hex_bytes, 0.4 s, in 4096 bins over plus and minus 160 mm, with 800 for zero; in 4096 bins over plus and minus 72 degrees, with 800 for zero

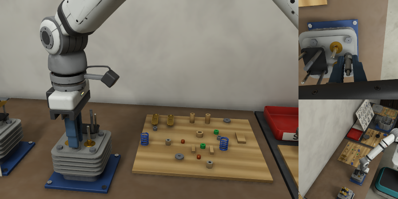R -158 334 557, 0 100 0, -10 0 -100, 15. Base. Camera 450, 0 40 92, 100 0 0

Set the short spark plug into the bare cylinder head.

802801804801801A19EF6800800800
